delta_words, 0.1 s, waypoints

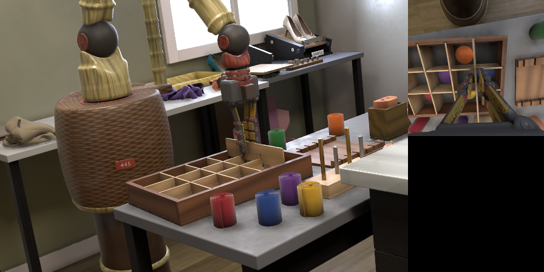R 57 411 1606, 0 100 0, 83 0 56, 15. Camera 498, -3 23 97, 99 14 0

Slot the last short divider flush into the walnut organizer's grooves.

R right 2 up 5 near 1 cw 11 open 57
